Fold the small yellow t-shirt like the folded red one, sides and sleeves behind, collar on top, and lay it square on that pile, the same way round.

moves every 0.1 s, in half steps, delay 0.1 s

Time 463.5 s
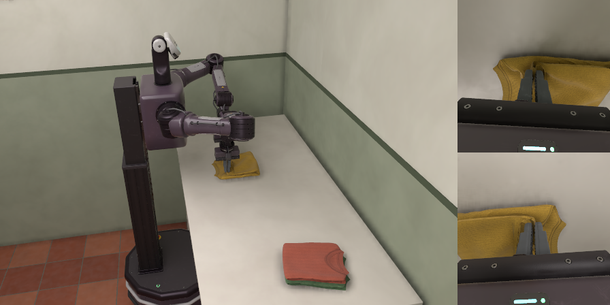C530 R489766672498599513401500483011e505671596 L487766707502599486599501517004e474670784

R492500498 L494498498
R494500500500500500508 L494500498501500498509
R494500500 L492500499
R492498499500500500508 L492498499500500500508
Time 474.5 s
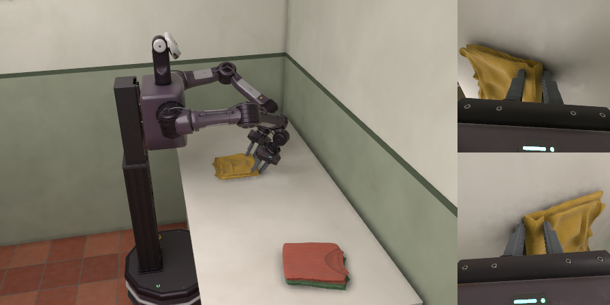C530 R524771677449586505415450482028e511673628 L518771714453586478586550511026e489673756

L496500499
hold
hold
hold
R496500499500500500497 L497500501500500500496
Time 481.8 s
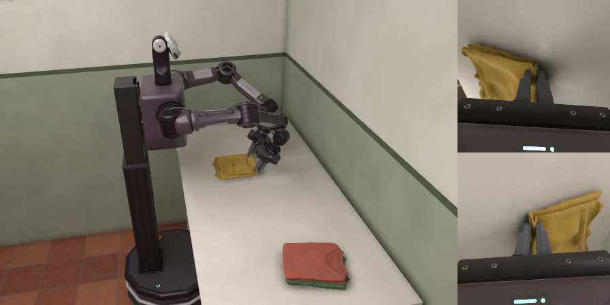C530 R524770677448586505415450482007e511673628 L518770714453585478586550511008e489673757

R496480499501500498500 L496478499501500498500
R496474501 L496474501
R496470501501500498500 L496470501501500498500
R496468499 L494468500
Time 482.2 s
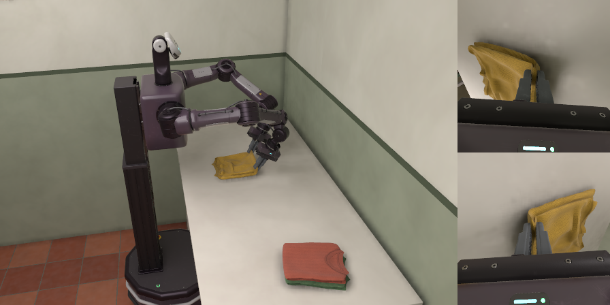C530 R524765677449586505415451482007e511671626 L518765714454586479586549511008e488670758

R494464498501500498500 L494464500501500498500
R494460498501500496500 L494460498501500496500
R492460498499500496500e493462489 L494460498501500496500
R492458498500500494500e490456491 L492460499502500494500
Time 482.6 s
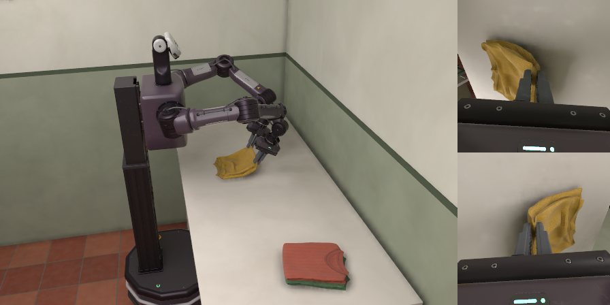C530 R524758677451587506414453482007e510666622 L517757713456587479588547512008e486665761

R490458499500500494500e490466486 L490458499500500494500e489472513
R488460498502502492500e491474481 L488458498501500492500e484464512
R488460498501502492500e491476476 L488460498503500490500e482460511
R489460496501500490500 L488460498503500490500e481466515
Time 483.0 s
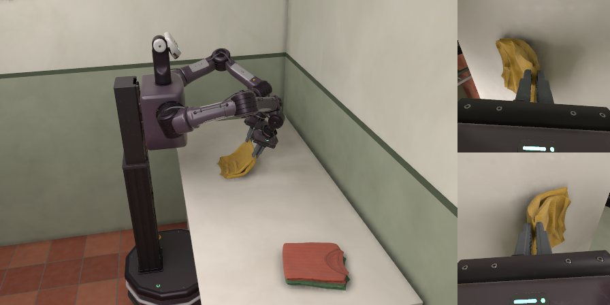C530 R522749677457590506411458482007e508657617 L516749713461590480590542512008e483658765

R488460498502500488500 L488460498501500490500e481474519
R488458498502500488500 L488460498501498490500e481478521
R488458498501502490500 L488458498502498488500
R490460499501502490500 L490460499502500488500
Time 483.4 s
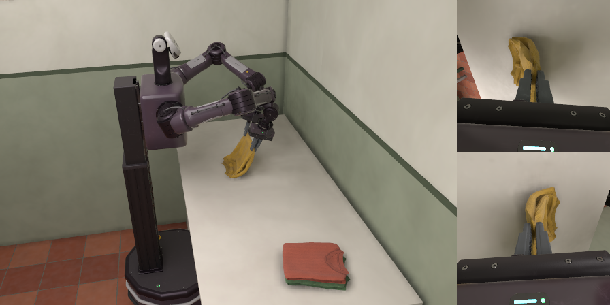C530 R520740677465593508408466482007e505652611 L513740713469593481593534514008e478651770

R492460498502500488500e483470482 L492458498502500488500
R492458498502500486500e476460484 L492458498502500486500
R492458499502500486500e478468483 L492458499502498486500
R492458499502500486500e481476481 L492458499502498486500
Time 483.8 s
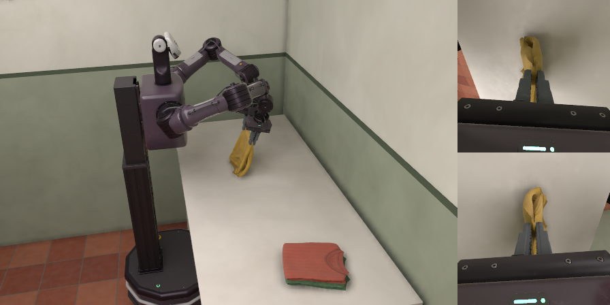C530 R519731676474596509405476482007e501645606 L512731712478596482596524514008e473647774

R494458498502502486500 L494458498503500484500e475468505
R494460498502502486500 L496460499502500486500e473462500
R494460498502500486500 L496458499502500488500e475468500
R498458499502500488500 L496458501502500488500
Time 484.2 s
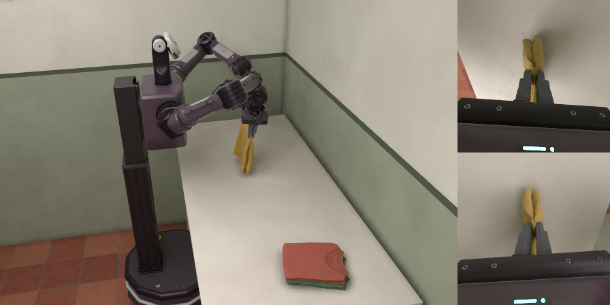C530 R517722676485598512402487483007e496641601 L511722712489598484598514515007e467640776

R499458502501500490500 L497458501504498489500
R497460501501500492500e482474498 L500462500503498490500
R500464500501502492500e475468500 L501464498501500492500
R500466500501502492500e479474502 L500466500500500494500
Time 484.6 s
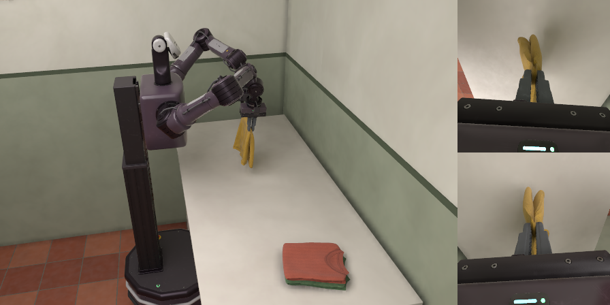C530 R518713676492599513402494483007e492636599 L511713712497599486599505516007e462636777

R500468500502500494500e487484500 L499468502502500494500e485478493
R500474500501500496500 L500474500e485474489
R501478498501500496500 L501478498501500496500e487480489
R500482500 L503482499e492488493
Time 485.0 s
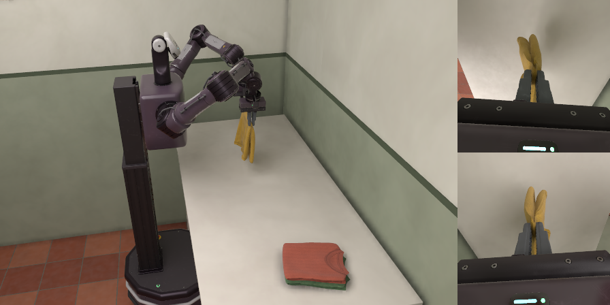C530 R518707676496599513401498483007e488631598 L512707713500599486599502516007e458631776

R500486500501500498500 L500486500501500498500
R499490502 L499490502
R500494500 L497494501501500498500
R498496499
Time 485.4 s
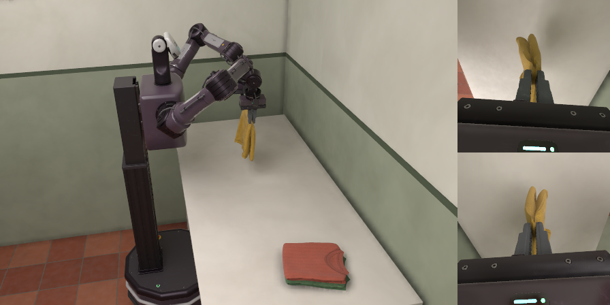C530 R519705676497599514401500483007e487631598 L512705713502599487599501516007e457629775

L498498499
hold
hold
hold
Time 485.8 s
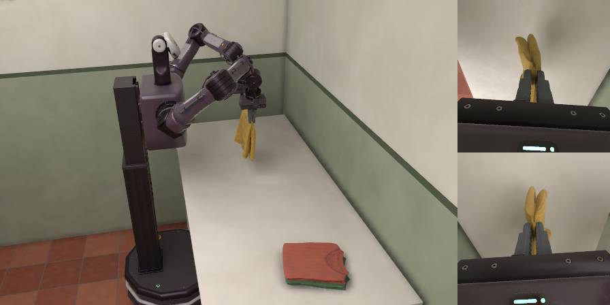C530 R519705676497599514401500483007e487630598 L512704713502599487599500516007e457629775

hold
hold
hold
B500499500
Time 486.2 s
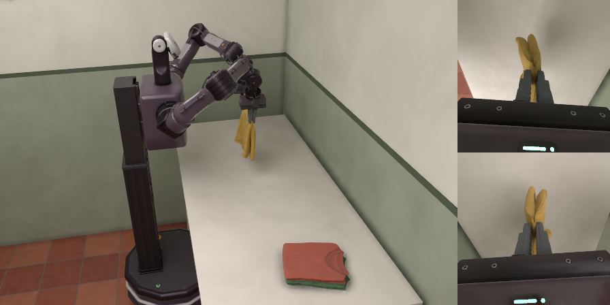C530 R519705676497599514401500483007e487630598 L512704713502599487599500516007e457629775

B500495499
B501489497
B502482496
B502475494
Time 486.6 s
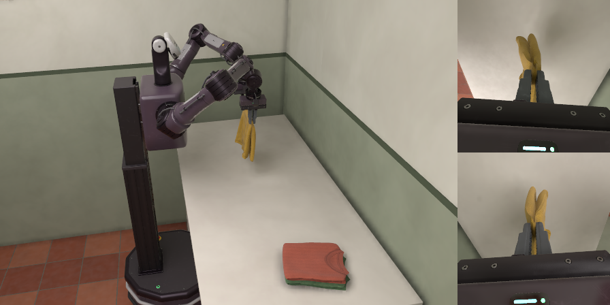C530 R519704673497599513401500484007e487630596 L513704710502599486599500516007e458629773

B502469493
R497498495501500498500 B502464491
B503459490
B503453489
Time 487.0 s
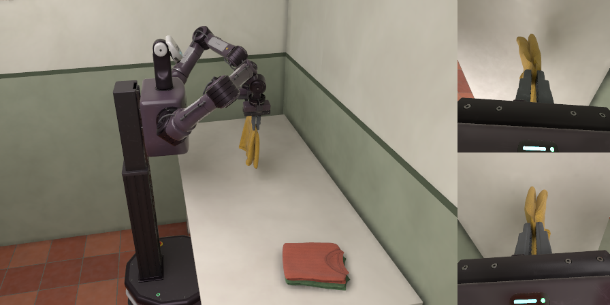C530 R523705656498599514401500486007e488630581 L517705693501599487599500513007e463629759

R499500497 B503448488
B503445487
B504442486
B504438486
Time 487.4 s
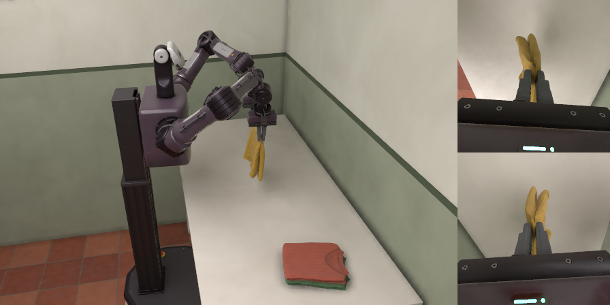C530 R527705629499599514401500490007e490630557 L523704666501599487600500510007e471629735

R498498499 B504436485
B504435484
B504434484
B504433485
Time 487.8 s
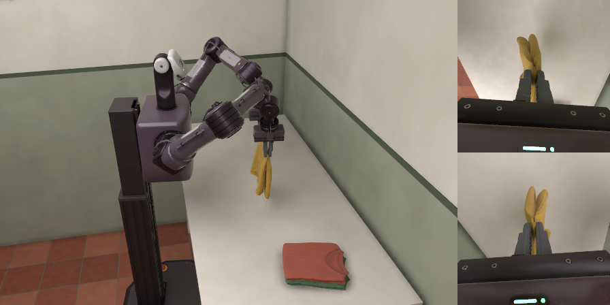C530 R531705596499599514400500495007e490630526 L529704633500599487600500505007e479629705

B504433484
B504434484
B504435485
B504438486
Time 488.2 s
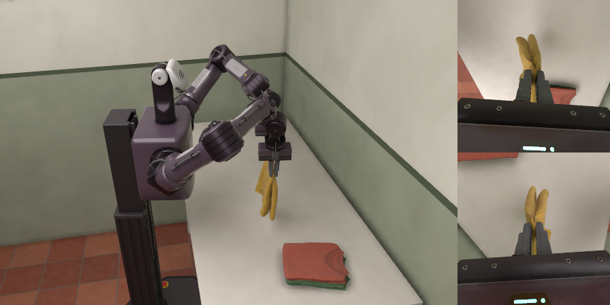C530 R533705561500599514400500499007e489630493 L533704598500599487600500500007e487629673

B504441486
B504445487
B503449488
B503453489
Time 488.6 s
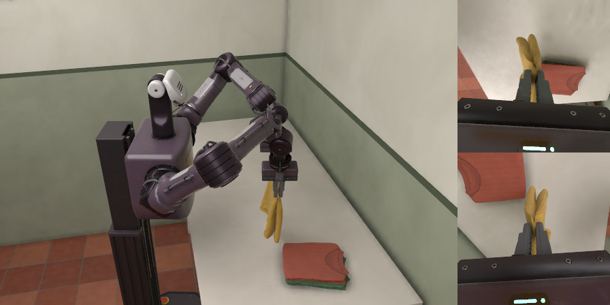C530 R534705531501599514400500504007e487630464 L535704568499599487600500496007e493629644

L497498503498500499500 B503458490
B502464491
L498500506 B502469493
B502475494
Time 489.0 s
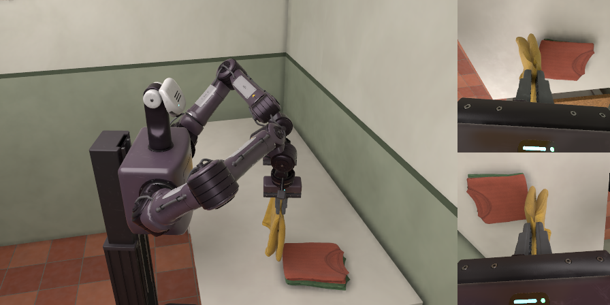C530 R534705510501599514400500507007e485630443 L536704546499599486600500493007e496629623

B501482496
B501489497
B501495499
hold
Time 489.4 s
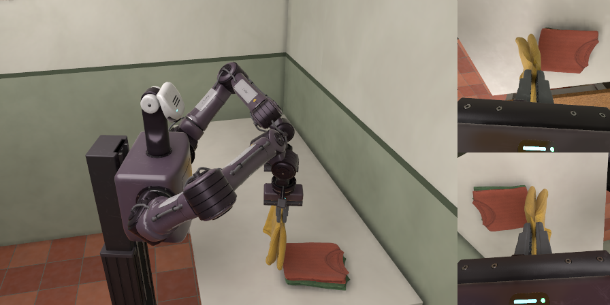C530 R533705501501599514400500508007e484630434 L536704538499599486600500492007e497630614

hold
hold
hold
hold
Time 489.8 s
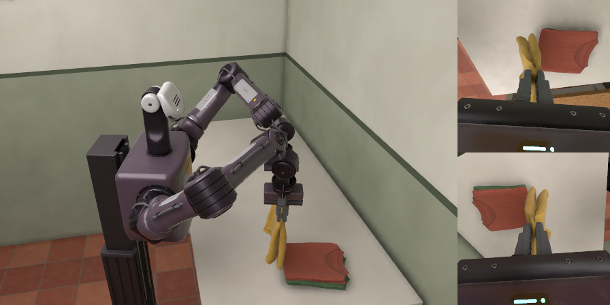C530 R534705502501599514400500508007e484630434 L536704539499599486600500492007e497629614

hold
hold
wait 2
R499498502 L498498499
L501498498
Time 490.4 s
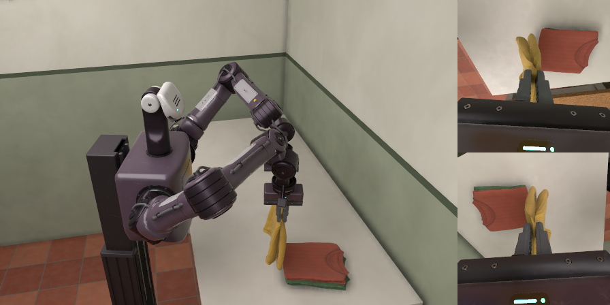C530 R534705502501599514400500508007e484630434 L536704539499599486600500492007e497629614

R502498501 L503498499
R506498502 L506498502501500498500
R510496501 L508498502
R512496502499500497500 L512496502
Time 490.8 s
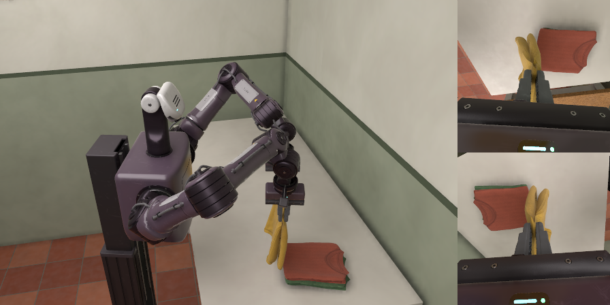C530 R535704502501599514400500508007e484630435 L538704539499599486600500492007e497629613

R514496502 L514496502499498497500
R518496502501500498500 L516496501
R522496503501498496500 L520496502
R525496502499498496500 L522494503501500496500
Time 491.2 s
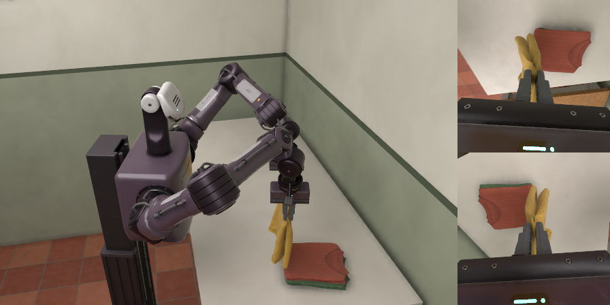C530 R539704503503599514400502507007e486630437 L542704539501599486600499493007e498629612

R527494500499500496500 L525494502
R529494503 L527494502499498496500
R530496503499500496500 L530496503499498496500
R535496503 L535496503500498494500
